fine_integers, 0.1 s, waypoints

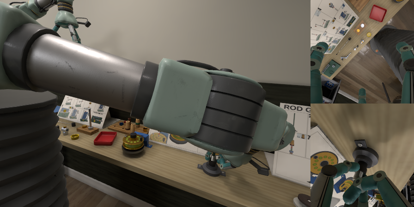R 608 -428 49, 28 51 -81, -90 43 -4, 27, tips 0 -15 142, -18 -10 95, -23 17 153. L 373 255 458, 0 0 -100, 0 -100 0, 142, tips 0 82 147, 71 -41 147, -71 -41 147. Base. Camera 102 -532 378, 75 62 -24, 65 -76 5
60830,-42793,4853,-13766,21651,3985,2670,0,-1463,14227,-1812,-1035,9481,-2296,1696,15274,37299,25512,45753,31409,22,-34,14210,0,8201,14657,7109,-4105,14653,-7109,-4104,14653,0,0,0

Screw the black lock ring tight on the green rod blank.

60182,-42031,4253,-11597,22748,3424,1113,0,438,13107,-1873,-936,9565,-1358,455,14921,37382,25581,45713,31396,22,-17,14210,0,8202,14656,7110,-4105,14652,-7109,-4104,14653,1,-10,4
